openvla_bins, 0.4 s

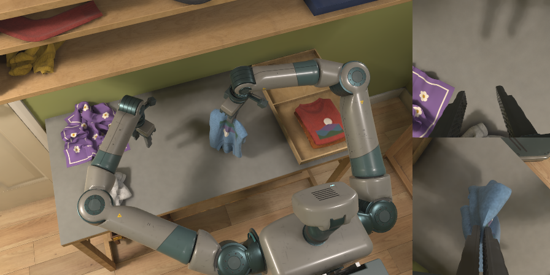R 94 -71 1332, -7 40 92, -61 71 -35, 6. L -251 11 1430, -2 43 90, 84 49 -22, 50. Base. Camera 2191, -1 -49 -87

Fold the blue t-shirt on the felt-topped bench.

128 121 132 125 144 175 14 128 128 128 128 128 128 99 128 128 128
